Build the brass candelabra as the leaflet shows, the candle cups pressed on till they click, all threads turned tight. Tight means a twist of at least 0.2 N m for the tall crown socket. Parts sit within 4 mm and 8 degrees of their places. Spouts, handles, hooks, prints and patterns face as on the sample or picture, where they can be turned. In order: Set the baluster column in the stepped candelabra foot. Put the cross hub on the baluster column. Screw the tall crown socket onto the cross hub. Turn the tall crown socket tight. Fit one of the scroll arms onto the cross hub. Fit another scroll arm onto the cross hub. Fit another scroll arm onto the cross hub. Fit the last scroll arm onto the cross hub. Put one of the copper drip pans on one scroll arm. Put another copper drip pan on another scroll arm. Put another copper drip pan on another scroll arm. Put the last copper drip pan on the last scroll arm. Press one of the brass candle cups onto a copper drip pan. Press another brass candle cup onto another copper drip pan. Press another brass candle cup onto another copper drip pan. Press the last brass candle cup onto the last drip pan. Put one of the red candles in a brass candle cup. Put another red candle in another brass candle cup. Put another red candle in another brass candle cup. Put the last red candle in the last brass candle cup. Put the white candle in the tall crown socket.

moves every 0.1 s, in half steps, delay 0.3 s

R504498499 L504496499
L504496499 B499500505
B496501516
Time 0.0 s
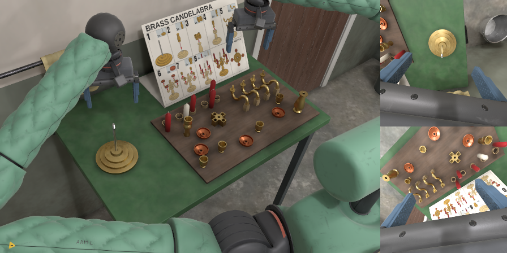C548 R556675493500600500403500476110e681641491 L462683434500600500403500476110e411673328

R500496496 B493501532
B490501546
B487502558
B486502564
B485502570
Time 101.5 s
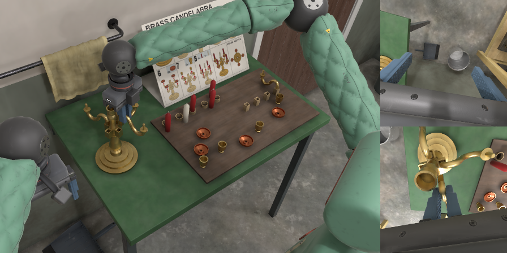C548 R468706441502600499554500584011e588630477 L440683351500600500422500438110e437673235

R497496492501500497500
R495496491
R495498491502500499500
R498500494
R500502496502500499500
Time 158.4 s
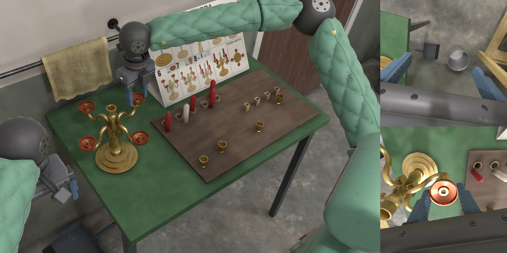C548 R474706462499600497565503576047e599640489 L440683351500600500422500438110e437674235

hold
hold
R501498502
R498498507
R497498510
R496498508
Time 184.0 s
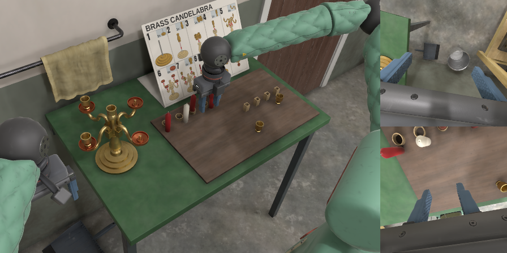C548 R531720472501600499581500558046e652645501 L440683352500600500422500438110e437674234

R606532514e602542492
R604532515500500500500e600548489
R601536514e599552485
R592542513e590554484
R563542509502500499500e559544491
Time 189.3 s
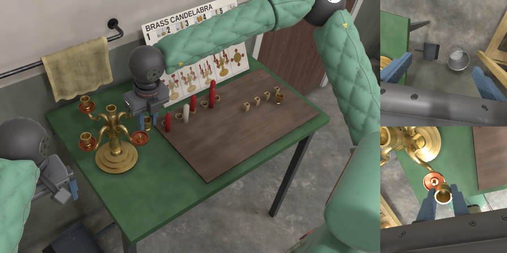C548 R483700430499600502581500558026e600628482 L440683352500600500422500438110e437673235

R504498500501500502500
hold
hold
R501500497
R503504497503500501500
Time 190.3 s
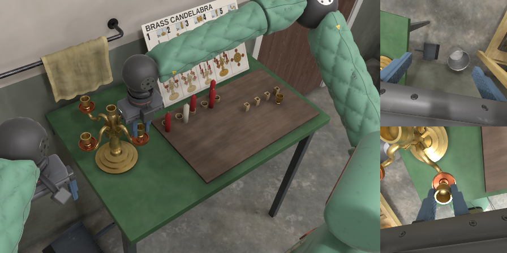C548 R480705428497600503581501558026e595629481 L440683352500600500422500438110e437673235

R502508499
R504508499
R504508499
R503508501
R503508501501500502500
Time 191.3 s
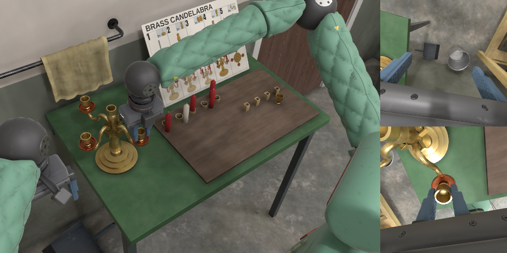C548 R480709428495600503581502558026e595630482 L440683351500600500422500438110e437673235

R503530501500500500500
R503534501
R503538501
R501498502500500500500
hold
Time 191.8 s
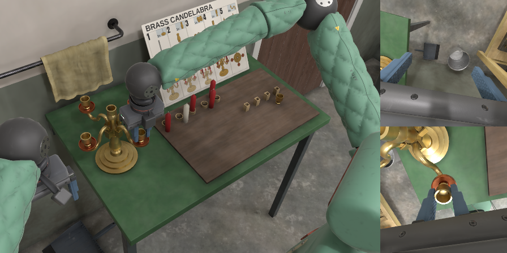C548 R480710428494600504581502558026e594630482 L440683351500600500422500438110e437673235

hold
hold
L506496498
hold
R502504499500500500510
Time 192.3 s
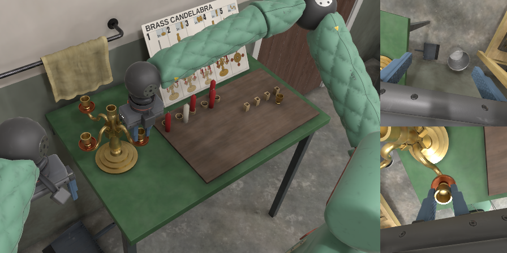C548 R480709428495600504581502558026e595630482 L439683352500600500422500438110e437673235

R500502500500500500505
R502502499500500500513
R503496501
R504494500
hold
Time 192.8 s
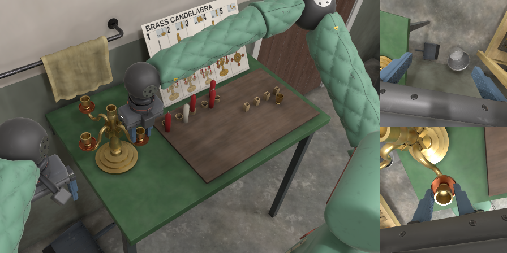C548 R480710428495600504581502558036e594631482 L440683352500600500422500438110e437673235

R504494499
R502476499
R504454500
R516440509
R530442519
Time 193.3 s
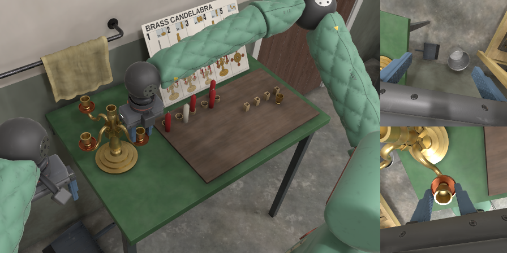C548 R480709428495600504581502558039e595630482 L440683352500600500422500438110e437673235

R554468536
R574500551499500498500e564510534
R584518561e572518539
R584522561497500499507e576524538
R585526558
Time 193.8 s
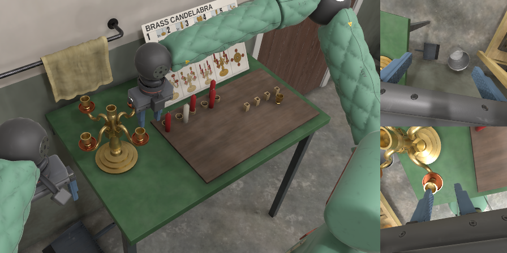C548 R488698434495600504581502558039e604627483 L440683351500600500422500438110e437673235

R585526558
R586524560
R589524561499500498500
R586524560e580530521
R586526560e583530518
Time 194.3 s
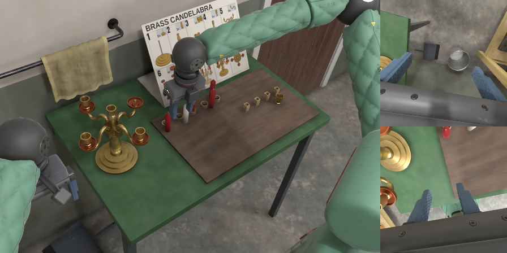C548 R511705451496600503581502558046e628632494 L440683351500600500422500438110e437674234

R589526561501500497500e585536516
R589526561e584542514
R586524560499500498500e587542510
R586524560e586542507
R589526561499500498500e586546502
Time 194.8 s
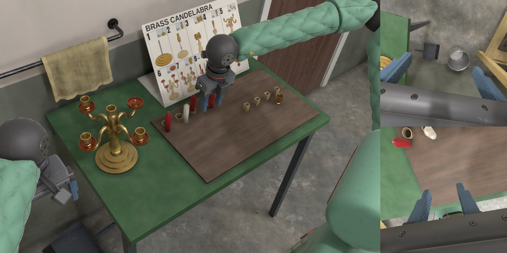C548 R534713467497600502581501558046e654641500 L440683351500600500422500438110e437674234

R587526562499500498500e585548499
R586524560e583548495
R586524560499500498500e580546492
R587526562e581548487
R586526560e577550484
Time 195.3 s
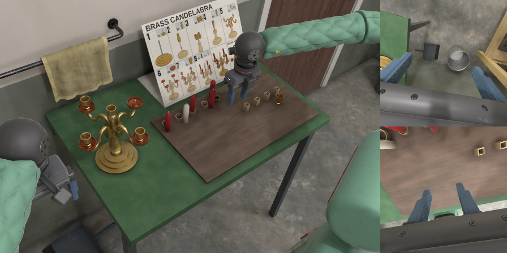C548 R556720484498600501581501558046e680653500 L440683352500600500422500438110e437674234

R586524560499500498500e574548481
R586524560e569546479
R587526562e570550476
R586526560e563548475
R583532557499500498500e555544475
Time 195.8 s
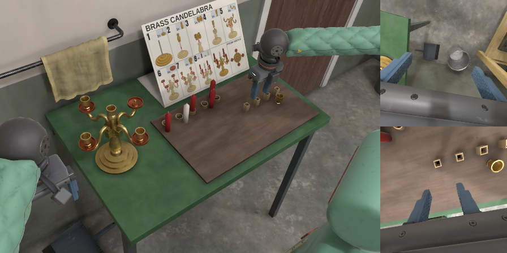C548 R579727500499600500581501558046e704666496 L440683352500600500422500438110e437674234

R572536550
R552540536
R528538519
R513524506
hold
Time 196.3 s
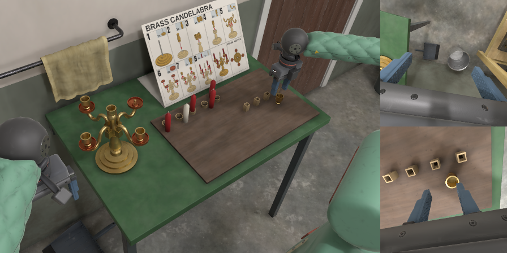C548 R599735514500600499581501558046e722679488 L440683352500600500422500438110e437674234

hold
hold
hold
hold
R499498498
hold
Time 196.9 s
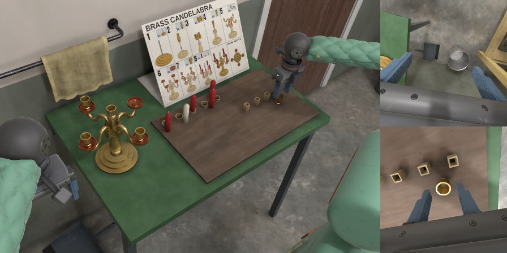C548 R602741517500600500581500558046e725683487 L440683352500600500422500438110e437674234

R499496498
hold
hold
R502512499
R502528499502500499500
R503532497
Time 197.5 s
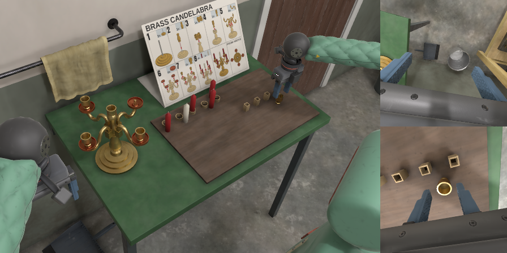C548 R602741517500600500581500558046e725683487 L440683352500600500422500438110e437674234

R501530497
R502516499
hold
hold
R501498497500500500469
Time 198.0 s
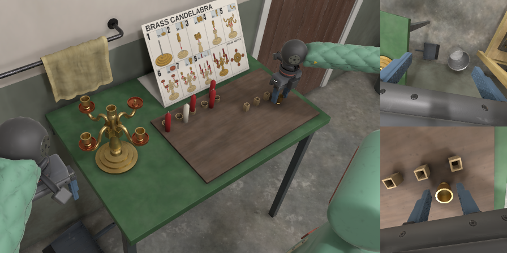C548 R602748517500600500581499558046e725684487 L440683352500600500422500438110e437674234

hold
hold
hold
hold
hold
hold
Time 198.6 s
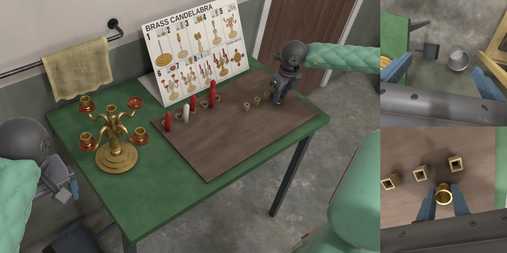C548 R602749517500600500581499558027e725685487 L440683352500600500422500438110e437674234

hold
R495472498
R485448493e482472509
R459436481
R432440472
R412450464
R406460460498500501500e408440538
R401464458
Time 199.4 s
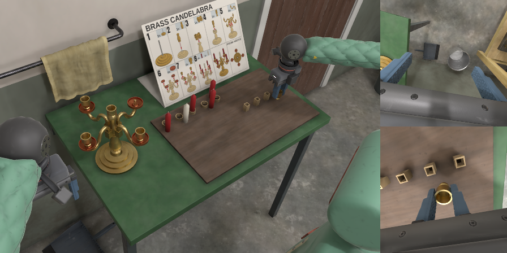C548 R600742516500600500581500558027e721680489 L440683352500600500422500438110e437674234

R399462458
R404466459
R402464460e396448524
R402464460
R402464460
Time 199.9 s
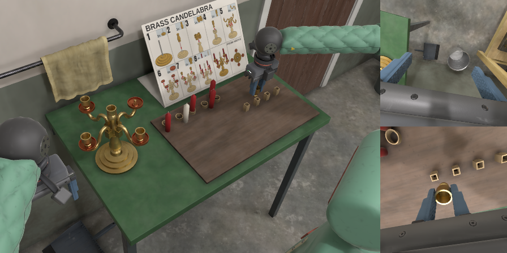C548 R573730505501600500581500558027e698666498 L440683352500600500422500438110e437674234

R404466461499500503500e395462511
R404466461
R406464460
R404466461
R404466461e389472494
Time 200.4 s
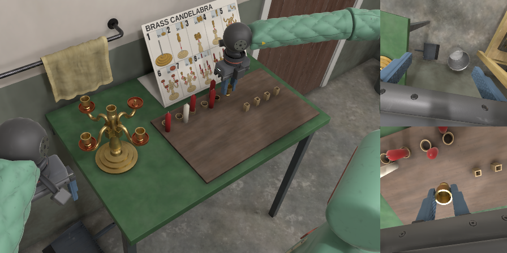C548 R545721494500600499581500558027e671653502 L440683352500600500422500438110e437674234

R404466461e390472490
R404464461e393476486
R402464460e389480483
R404464461e392484480
R404464461499500503500e391488476
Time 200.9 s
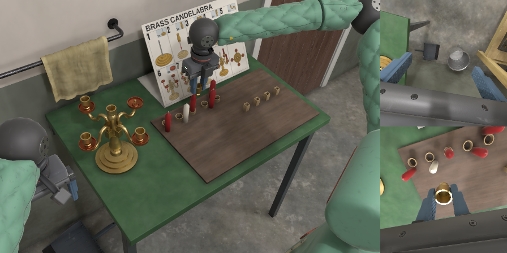C548 R519712484500600499581500558027e644644501 L440683352500600500422500438110e437674234

R404464461e394490473
R404466459e390492468
R407470462e396496466
R417480467e405504467
R442502475e426514478
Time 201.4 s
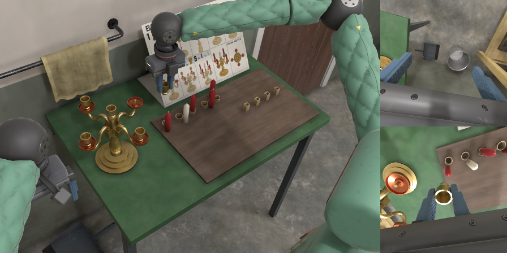C548 R492704473500600498581501558027e617638495 L440683352500600500422500438110e437674234

R467520485e450520491
R490516495e471516498
R500504500
hold
hold
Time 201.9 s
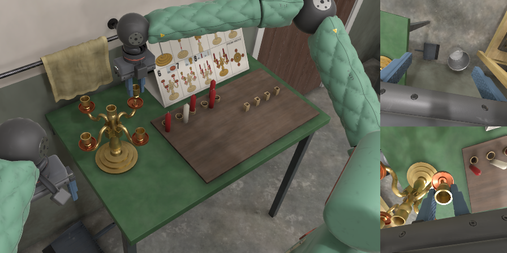C548 R473702465499600499581501558027e598638488 L440683351500600500422500438110e437673235

hold
hold
hold
R507496502
hold
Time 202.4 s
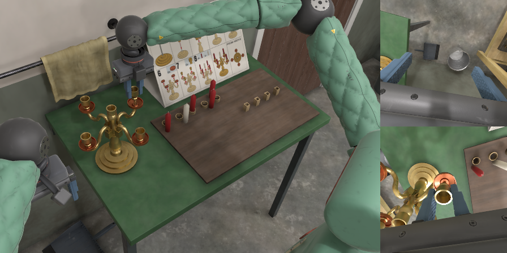C548 R472703465499600499581502558027e598638488 L440683351500600500422500438110e437674234

hold
hold
R502498499498500501500
R504502499
R506504498497500503500
R506506498
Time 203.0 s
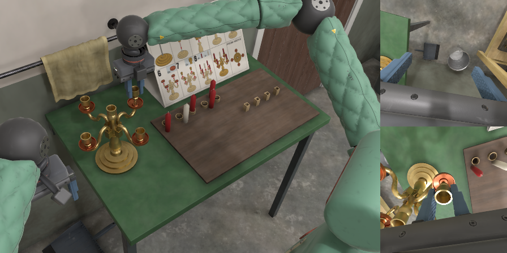C548 R473703465499600499581502558027e598638489 L440683352500600500422500438110e437674234

R504508499
R501508497
R501508497
R502508499
R504508500
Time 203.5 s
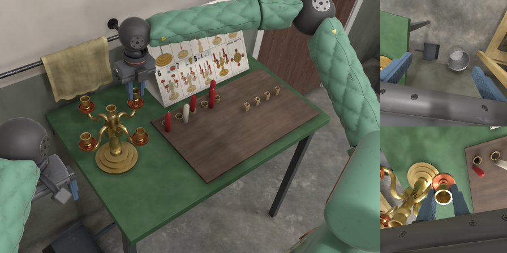C548 R473705465498600497581504558027e599640490 L440683352500600500422500438110e437674234

R504506500
R504506499
R502508499
R503508501
R504512500499500503500
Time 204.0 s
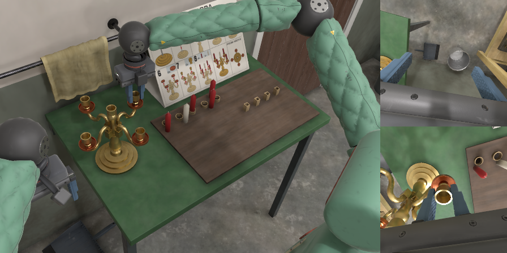C548 R473708465497600497581504558027e599641490 L440683352500600500422500438110e437674234

R504514499
R502518499
R502522499499500498500
R502524499
R502528499
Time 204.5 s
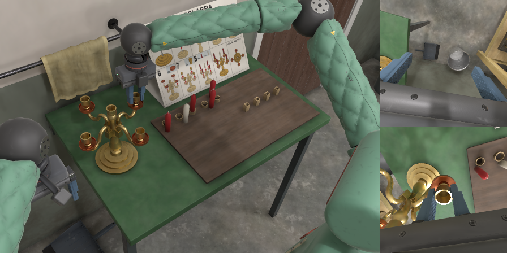C548 R473709465496600496581506558027e600642491 L440683351500600500422500438110e437674234

R502532499
R502536499497500499500
R504540499
R503498501500500500500
R501498497
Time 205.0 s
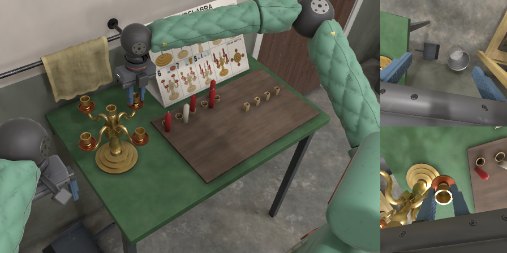C548 R473710465496600496581506558027e599643492 L440683351500600500422500438110e437673235

hold
L506494498
hold
hold
R503502497500500500510
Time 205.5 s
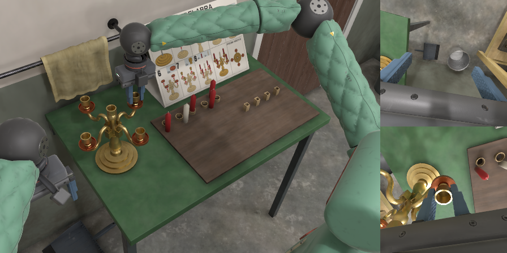C548 R473710465496600495581506558027e599643492 L439684352501600500422500438110e437674235

R503502497500500500513
hold
hold
hold
R504492499
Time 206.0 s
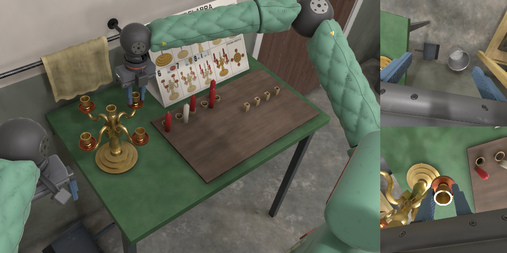C548 R473710465496600496581505558040e599643491 L440683352500600500422500438110e437674234

R502474499
R503456501500500500497
R511440502
R523438504
R545458513502500499500
